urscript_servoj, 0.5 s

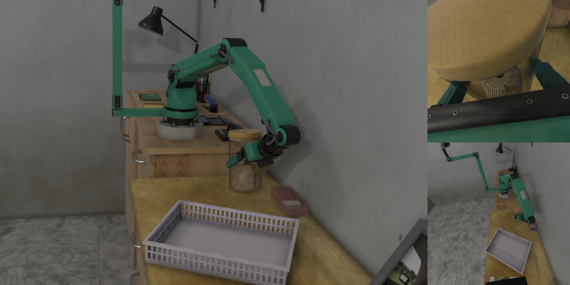R joints -17 63 65 106 0, 404 127 867, -77 -24 -58, -30 95 0, 99. Camera 1659 -310 1314, -93 25 -28, 24 97 6
servoj([-0.3043, 1.1073, 1.1377, 1.8434, 0.0030])
rq_move(25)

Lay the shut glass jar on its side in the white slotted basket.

servoj([-0.1925, 0.9509, 1.1281, 1.6223, -0.0012])
rq_move(70)
